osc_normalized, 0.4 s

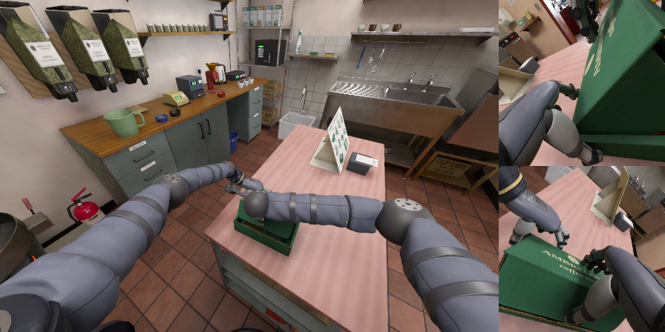R 518 32 147, 6 -2 -100, 92 -38 6, 83, tips 15 -3 124, 21 95 125, 4 95 125, -12 95 121, -28 96 107. L 636 93 56, -7 -22 -97, -18 96 -21, 95, tips 16 9 122, 23 -96 126, 6 -106 125, -10 -41 66, -21 -39 59. Base. Camera 133 19 695, 75 17 -64, 23 -97 0

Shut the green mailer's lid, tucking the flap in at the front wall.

[-0.023, 0.010, -0.211, -0.092, -0.218, 0.002, -0.66, 0.004, 0.007, -0.001, 0.000, 0.000, 0.000, 0.000, 0.000, 0.000, 0.000, 0.000, 0.000, 0.000, 0.000, 0.000, 0.000, 0.000, 0.000, 0.000, 0.000, 0.000, -0.67, 0.000, 0.000, 0.000, 0.000, 0.000, 0.000, 0.000, 0.000, 0.000, 0.000, 0.000, 0.000, 0.000, 0.000, 0.000, 0.000, 0.000, 0.000]
